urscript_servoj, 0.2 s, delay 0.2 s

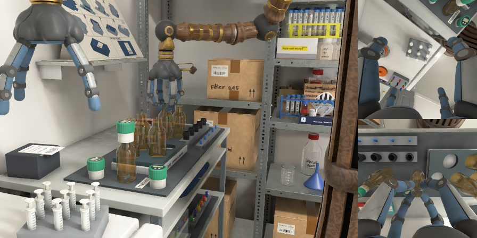R joints 54 46 -99 101 45 -91 -5, 592 -174 167, 0 0 -100, 57 82 0, 26, tips 0 -23 177, 23 0 178, 0 23 178, -22 0 178. L joints 94 58 -102 121 57 -97 118, 476 451 291, 0 0 -100, -1 -100 0, 195, tips 0 110 179, 110 0 179, 0 -110 179, -110 0 179. Torso joints 673. Base. Camera -71 910 398, 48 -85 -22, -87 -49 1
servoj([0.9407, 0.8004, -1.7327, 1.7550, 0.7813, -1.5799, -0.0845]) # right
rq_move(221) # right
set_thumb([0.000, -0.023, 0.177]) # right
set_index([0.023, 0.000, 0.178]) # right
set_middle([0.000, 0.023, 0.178]) # right
set_ring([-0.022, 0.000, 0.178]) # right
servoj([1.6441, 1.0087, -1.7796, 2.1196, 0.9865, -1.6984, 2.0584]) # left
rq_move(0) # left
set_thumb([0.000, 0.110, 0.179]) # left
set_index([0.110, 0.000, 0.179]) # left
set_middle([0.000, -0.110, 0.179]) # left
set_ring([-0.110, 0.000, 0.179]) # left
set_torso([0.673])
set_base([0.000, 0.000, 0.0000])

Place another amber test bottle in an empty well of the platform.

servoj([0.7602, 0.8002, -1.6391, 1.7602, 0.7954, -1.6493, 0.0639]) # right
rq_move(241) # right
set_thumb([0.000, -0.006, 0.168]) # right
set_index([-0.003, 0.000, 0.162]) # right
set_middle([0.000, -0.003, 0.163]) # right
set_ring([0.003, 0.000, 0.163]) # right
servoj([1.6437, 1.0093, -1.7782, 2.1209, 0.9877, -1.6996, 2.0593]) # left
set_torso([0.672])
set_base([0.000, 0.000, -0.0001])
